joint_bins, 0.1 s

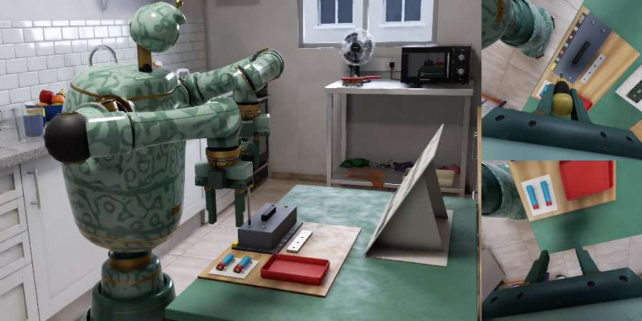R joints 118 73 -103 121 -119 109 -72, 417 -338 177, 0 1 -100, 99 -11 0, 50. L joints 119 -1 -93 93 -104 105 163, 393 -78 229, -1 2 -100, 97 23 0, 29. Torso joints 273. Base. Camera 768 -1375 568, -28 93 -24, 96 28 -3

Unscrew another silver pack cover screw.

128 128 128 128 128 128 128 116 130 127 127 128 130 126 102 44 128 128 128 128
